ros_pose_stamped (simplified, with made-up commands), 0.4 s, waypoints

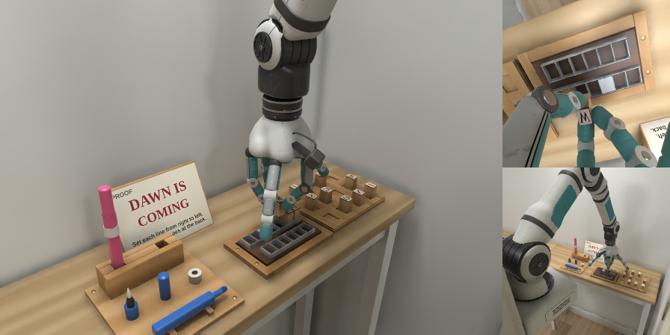R 594 49 73, -1 0 -100, 85 52 -1, 13, tips 0 -15 147, 109 -36 131, 7 11 148, -10 13 147, -111 -36 130. Base. Camera 118 361 420, 78 -43 -45, -47 -88 1
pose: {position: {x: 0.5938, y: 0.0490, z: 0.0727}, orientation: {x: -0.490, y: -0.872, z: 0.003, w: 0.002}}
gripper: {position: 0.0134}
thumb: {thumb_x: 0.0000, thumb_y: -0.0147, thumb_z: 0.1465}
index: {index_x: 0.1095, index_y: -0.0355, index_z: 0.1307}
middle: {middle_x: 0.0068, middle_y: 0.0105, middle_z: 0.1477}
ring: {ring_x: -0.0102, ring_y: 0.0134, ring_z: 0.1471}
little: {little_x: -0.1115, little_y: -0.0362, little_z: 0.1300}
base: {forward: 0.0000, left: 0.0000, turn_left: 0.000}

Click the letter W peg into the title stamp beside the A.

pose: {position: {x: 0.5940, y: 0.0446, z: 0.0535}, orientation: {x: -0.446, y: -0.895, z: -0.002, w: -0.011}}
gripper: {position: 0.0000}
thumb: {thumb_x: 0.0000, thumb_y: 0.0019, thumb_z: 0.1367}
index: {index_x: 0.1113, index_y: -0.0360, index_z: 0.1288}
middle: {middle_x: -0.0018, middle_y: 0.0093, middle_z: 0.1446}
ring: {ring_x: 0.0038, ring_y: -0.0081, ring_z: 0.1309}
little: {little_x: -0.1119, little_y: -0.0364, little_z: 0.1296}
base: {forward: 0.0001, left: 0.0000, turn_left: 0.000}
